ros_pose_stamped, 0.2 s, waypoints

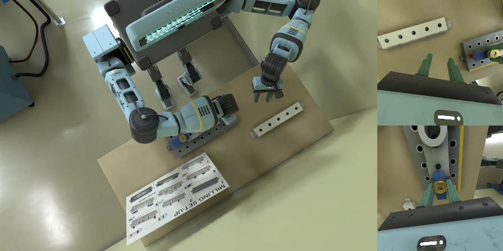R 456 32 83, 0 0 -100, -99 -11 0, 31. L 492 212 132, 35 -20 -92, -49 -87 0, 39. Base. Camera 558 -179 1199, -12 6 -99, 52 86 -2
right_pose: {position: {x: 0.4561, y: 0.0317, z: 0.0826}, orientation: {x: 0.744, y: -0.669, z: 0.000, w: 0.001}}
right_gripper: {position: 0.0306}
left_pose: {position: {x: 0.4924, y: 0.2115, z: 0.1325}, orientation: {x: 0.947, y: -0.246, z: 0.199, w: 0.053}}
left_gripper: {position: 0.0388}
base: {forward: 0.0000, left: 0.0000, turn_left: 0.000}

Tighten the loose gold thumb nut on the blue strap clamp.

right_pose: {position: {x: 0.4540, y: 0.0320, z: 0.0806}, orientation: {x: 0.740, y: -0.672, z: 0.000, w: 0.004}}
right_gripper: {position: 0.0010}
left_pose: {position: {x: 0.4923, y: 0.2115, z: 0.1327}, orientation: {x: 0.947, y: -0.246, z: 0.199, w: 0.053}}
base: {forward: 0.0000, left: 0.0001, turn_left: 0.000}
